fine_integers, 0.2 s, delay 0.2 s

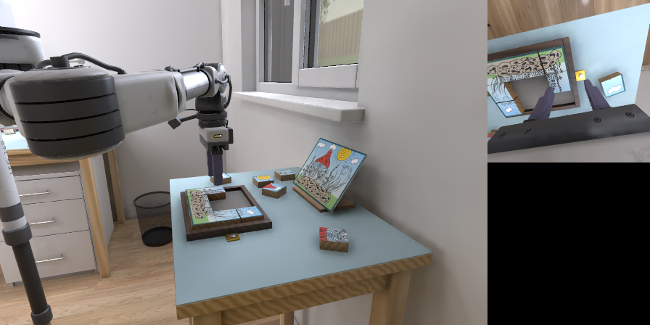R 623 -16 794, 1 0 -100, -1 100 0, 58. Base. Camera 504 -657 1013, 27 92 -28, 96 -29 -2
62287,-1632,79395,-138,31353,7,5771,0,0,0

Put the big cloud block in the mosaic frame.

65094,6483,78946,-2919,31239,-35,5771,1,-1,0
